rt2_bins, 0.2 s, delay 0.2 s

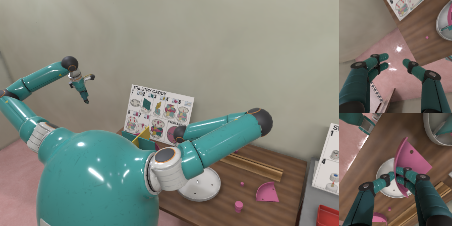R 303 -170 892, 9 7 -99, 81 57 11, 0, tips 0 -8 144, 12 6 146, -12 7 146. L 438 401 1097, 32 12 -94, -64 -71 -31, 30, tips 0 24 146, 12 -23 147, -12 -23 147. Base. Camera -477 -457 1753, 77 33 -55, 37 -93 -3

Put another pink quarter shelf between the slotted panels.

0 140 151 157 128 128 128 255 128 128 128 128 128 128 128 128 128 128 128 128 128 128 128 193 128 128 128 128 128 128 128 128 128 128 128 128
